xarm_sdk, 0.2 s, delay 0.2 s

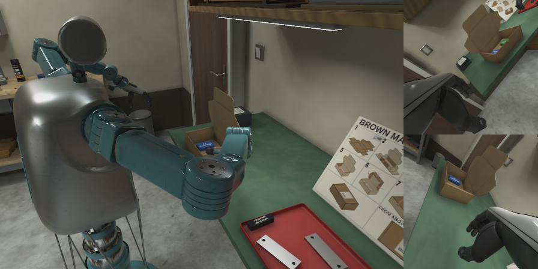R 440 -296 941, 0 0 -100, 79 61 0, 36, tips 15 21 124, 21 72 125, 4 73 125. L 388 382 1004, 5 -2 -100, -90 42 -5, 60, tips 15 -10 124, 21 -84 125, 4 -85 125. Base. Camera -89 -862 1496, 50 74 -46, 81 -58 -5
right.set_servo_cartesian([440.4, -296.0, 941.4, -179.8, 0.0, 127.7])
right.set_gripper_position(323)
right.move_thumb(15.0, 21.0, 124.3)
right.move_index(21.1, 72.2, 125.4)
right.move_middle(4.0, 72.5, 125.4)
left.set_servo_cartesian([387.8, 382.1, 1003.8, -177.0, -0.1, -115.1])
left.set_gripper_position(530)
left.move_thumb(15.1, -9.6, 124.3)
left.move_index(20.6, -84.2, 124.9)
left.move_middle(4.0, -84.6, 125.1)
base.move(0.0, 0.0, 0.0)

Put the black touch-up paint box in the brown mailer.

right.set_servo_cartesian([414.2, -389.0, 932.8, -179.8, 0.1, 153.0])
right.set_gripper_position(286)
right.move_thumb(15.1, 23.2, 124.3)
right.move_index(21.2, 70.2, 125.4)
right.move_middle(4.0, 70.5, 125.4)
left.set_servo_cartesian([387.9, 382.3, 1003.7, -177.0, 0.0, -115.0])
left.move_thumb(14.6, -9.6, 124.2)
